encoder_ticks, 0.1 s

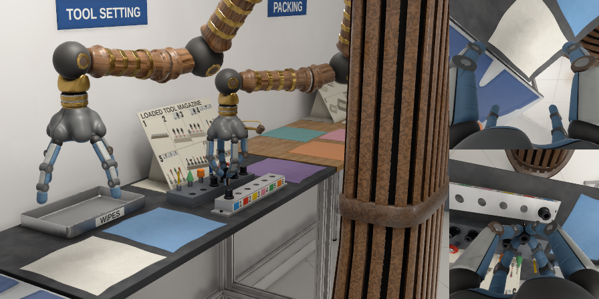R joints 64 28 -117 106 24 -91 2, 443 -58 111, 1 1 -100, 58 82 1, 17, tips 0 -16 178, 17 0 178, 0 20 178, -19 0 178. L joints -23 43 99 108 -43 -97 5, 438 569 231, 0 0 -100, 0 -100 0, 195, tips 0 110 179, 110 0 179, 0 -110 179, -110 0 179. Torso joints 696. Base. Camera -584 1523 648, 53 -81 -24, -84 -55 0
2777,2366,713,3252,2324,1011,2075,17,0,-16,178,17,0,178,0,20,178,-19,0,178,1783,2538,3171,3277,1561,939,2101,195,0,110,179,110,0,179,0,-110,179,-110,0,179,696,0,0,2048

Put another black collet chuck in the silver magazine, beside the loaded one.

2803,2378,670,3274,2326,1008,2095,2,0,8,162,-17,2,153,-1,-17,151,17,0,152,1783,2538,3171,3277,1561,940,2102,195,0,110,179,110,0,179,0,-110,179,-110,0,179,696,0,0,2048
